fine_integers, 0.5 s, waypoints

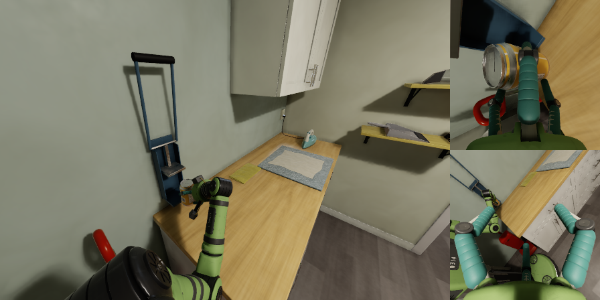R 444 -216 345, 39 89 -24, 91 -41 -2, 102. L 339 575 158, -13 80 -59, 90 -15 -40, 77. Camera 110 70 631, 59 68 -43, 76 -65 0
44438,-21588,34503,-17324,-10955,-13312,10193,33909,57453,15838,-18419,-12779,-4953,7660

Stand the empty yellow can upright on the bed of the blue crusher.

44435,-21604,34511,-17326,-10952,-13319,10198,32752,64258,15745,-18422,-12769,-4953,7424
